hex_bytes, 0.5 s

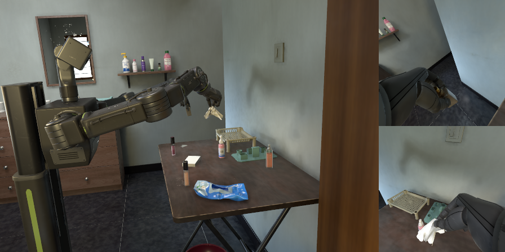R 90 201 1274, -10 83 55, 99 0 17, 0, tips 14 33 106, 14 45 106, 5 36 58, -8 35 51, -18 34 46. L -24 297 1817, 29 96 -3, -11 0 -99, 14, tips 12 -24 104, 19 -51 105, 5 -51 105, -9 -36 47, -18 -35 43. Base. Camera 1252, -1 22 98, 100 6 0

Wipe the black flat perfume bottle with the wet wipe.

801801801800800800FFF8008008008008008008008008008008008008008008008017FD801800800800FFF800800800800800800800800800800800800800800800921EBF7FB
